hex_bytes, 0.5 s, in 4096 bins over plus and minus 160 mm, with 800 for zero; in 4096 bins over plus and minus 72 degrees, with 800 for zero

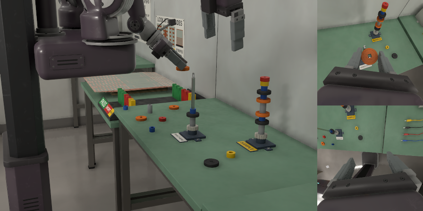R 155 105 964, 13 95 30, 51 20 -84, 94. L 86 253 1452, 74 67 -7, -11 1 -99, 48. Base. Camera 543, 0 27 96, 100 1 0

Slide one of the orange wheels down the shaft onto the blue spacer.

8018018008008008000007DE7407DF8148037E0976800800800
